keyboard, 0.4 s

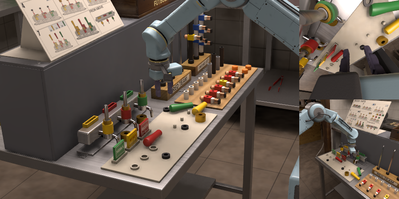R 9 618 1509, 0 100 1, 88 0 48, 34. Base. Camera 741, -2 39 92, 100 4 0

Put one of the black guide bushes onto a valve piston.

> d54 f51 s42 q4
